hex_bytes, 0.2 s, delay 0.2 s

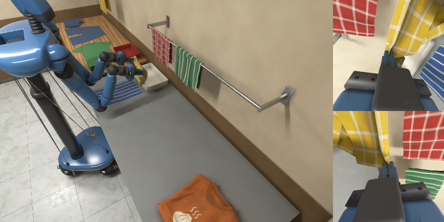R -183 787 1218, 80 38 46, 33 -93 19, 8. L -278 776 1384, 80 38 46, -33 93 -19, 2. Base. Camera 1133, -1 70 72, 100 1 0

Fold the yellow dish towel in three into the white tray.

800800800800800800F37800800800800800800FFF7F7802800
